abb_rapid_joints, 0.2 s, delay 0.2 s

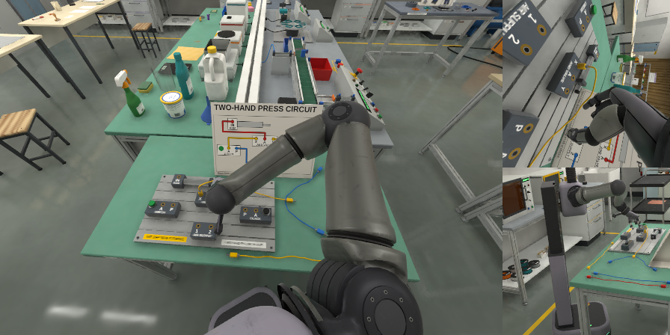R joints 110 38 51 130 44 77 -116, 440 -115 124, 13 -57 -81, 90 42 -15, 28, tips 13 12 104, 13 67 106, 6 37 62, -9 34 55. Torso joints 824. Base. Camera 119 -35 670, 56 -27 -79, -44 -90 0
MoveAbsJ [109.6,38.0,51.1,129.6,43.5,77.4,-115.8], vmax, fine, tool0;
g_MoveTo 27.6;
Set_thumb [12.6,11.7,104.3];
Set_index [12.8,66.9,105.7];
Set_middle [5.5,36.9,62.1];
Set_ring [-8.6,34.0,55.1];
Set_torso [823.7];
Set_base [0.0,0.0,0.0];

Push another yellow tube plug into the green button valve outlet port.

MoveAbsJ [110.2,49.3,48.3,130.6,45.0,81.7,-108.4], vmax, fine, tool0;
g_MoveTo 27.2;
Set_thumb [12.2,10.9,104.1];
Set_middle [5.5,36.6,61.9];
Set_ring [-8.6,33.9,55.0];
Set_torso [821.8];
Set_base [-0.1,0.2,0.0];
